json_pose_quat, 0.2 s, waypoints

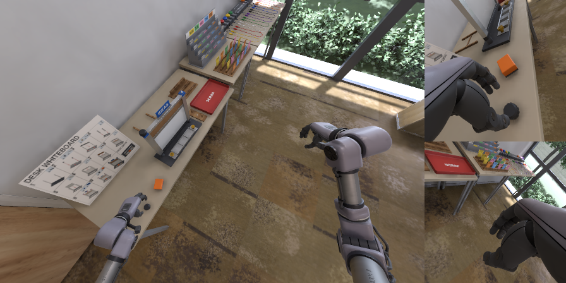R 500 -400 347, 0 0 -100, 100 0 0, 33, tips 15 23 124, 23 70 125, 5 71 125, -11 40 66, -27 37 59. L 259 363 72, 0 0 -100, -100 -2 0, 50, tips 15 -15 125, 23 -79 125, 5 -79 125, -11 -40 66, -27 -37 59. Base. Head 0 63. Camera 223 0 885, 45 0 -89, 0 -100 0
{"right": {"position": [0.500, -0.400, 0.347], "rotation": [0.000, 0.707, 0.708, 0.001], "gripper": 0.033, "thumb": [0.015, 0.023, 0.124], "index": [0.023, 0.070, 0.125], "middle": [0.005, 0.071, 0.125], "ring": [-0.011, 0.040, 0.066], "little": [-0.027, 0.037, 0.059]}, "left": {"position": [0.259, 0.363, 0.072], "rotation": [0.001, -0.713, 0.701, -0.002], "gripper": 0.050, "thumb": [0.015, -0.015, 0.125], "index": [0.023, -0.079, 0.125], "middle": [0.005, -0.079, 0.125], "ring": [-0.011, -0.040, 0.066], "little": [-0.027, -0.037, 0.059]}, "base": [0.000, 0.000, 0.000], "head": [0.000, 1.100]}

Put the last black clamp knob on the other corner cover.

{"right": {"position": [0.501, -0.400, 0.347], "thumb": [0.015, 0.022, 0.124], "index": [0.023, 0.071, 0.125], "little": [-0.027, 0.038, 0.059]}, "left": {"position": [0.255, 0.365, 0.068], "rotation": [0.001, -0.718, 0.696, -0.002], "gripper": 0.049, "thumb": [0.015, -0.014, 0.125], "index": [0.024, -0.080, 0.125], "ring": [-0.012, -0.040, 0.065], "little": [-0.027, -0.038, 0.059]}}
